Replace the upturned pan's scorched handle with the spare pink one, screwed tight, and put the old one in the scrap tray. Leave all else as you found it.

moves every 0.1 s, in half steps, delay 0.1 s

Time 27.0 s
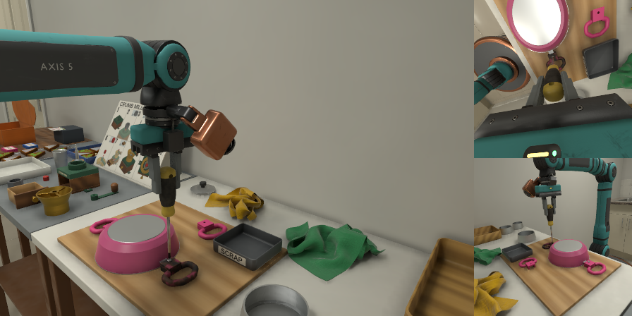C517 R465567399500600501581499559031

R498510498
hold
R500504498
hold
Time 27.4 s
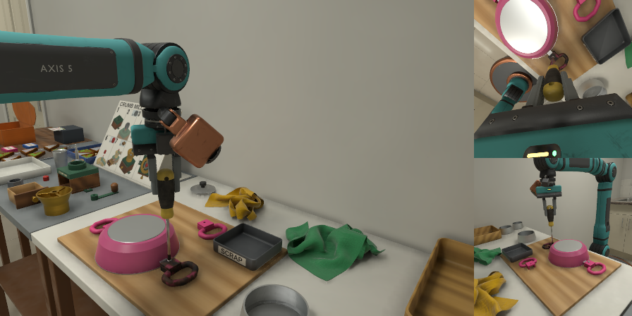C517 R465568399500600500594500534031

hold
R500504498500454500500
R500504498500408500500
R500502500500374500500
R500502500500366500500
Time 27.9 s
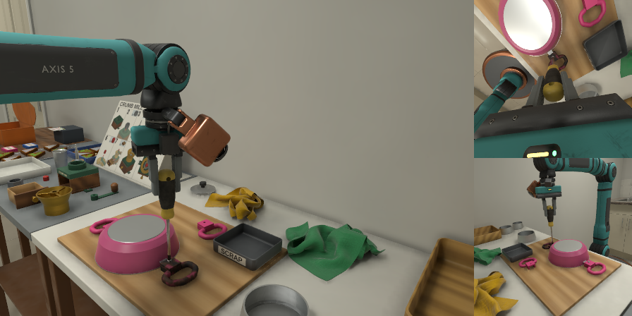C517 R465569399500600500583500555031

R500502500500364500500
R498502498502364500500
R498502498502364500500
R498502500502364500500
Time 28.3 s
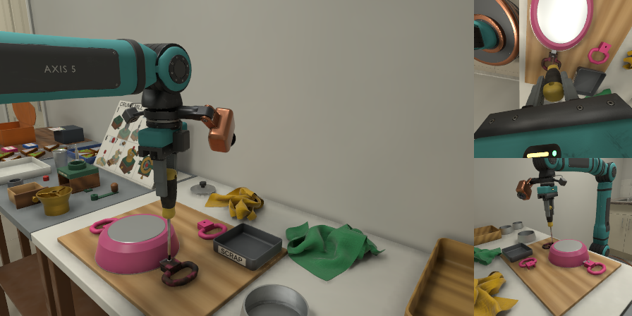C517 R466569399500600500516500599031

R498502500500364500500
R498502500500364500500
R498502500502366500500
R498502500502366502500
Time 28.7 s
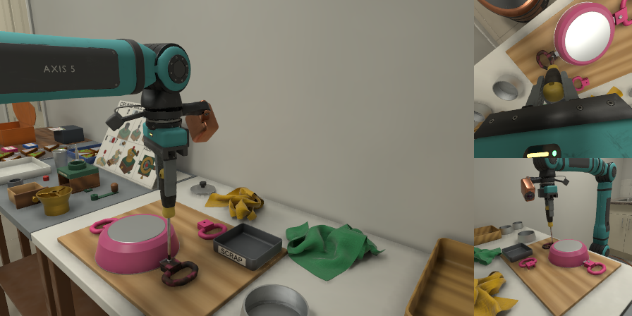C517 R465569399500600500438500578031

R498502500502364502500
R498502500500364502500
R496502499502364502500
R497502497502370502500
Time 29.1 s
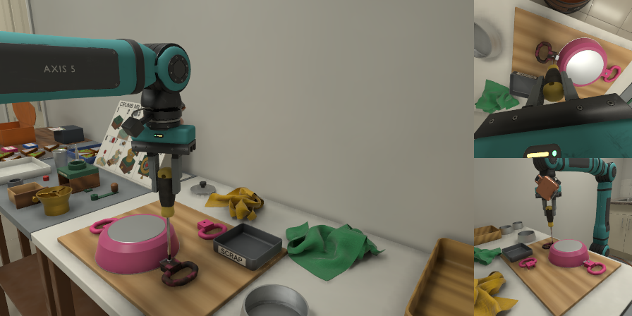C517 R465568399500600500400500507031

R498502498502396502500
R498502498500426502500
R498502500500446502500
R498502500500452500500
